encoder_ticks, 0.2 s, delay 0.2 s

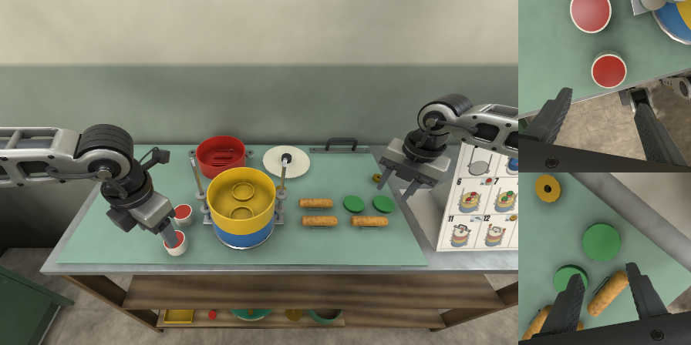R joints 78 58 -91 91 -97 79 -106, 469 -324 95, 1 0 -100, -64 -76 0, 45. L joints 90 56 -107 124 -100 76 39, 350 203 110, 0 0 -100, -50 -86 0, 68. Torso joints 465. Base. Head 0 46. Camera 121 0 519, 69 0 -72, 0 -100 0
2935,2705,1014,3078,945,2945,838,45,3067,2681,835,3457,914,2912,2493,68,465,0,0,2048,2047,2572

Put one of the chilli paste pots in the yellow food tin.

2934,2705,1014,3078,945,2945,838,45,3069,2668,838,3449,918,2919,2499,68,465,0,0,2048,2047,2571
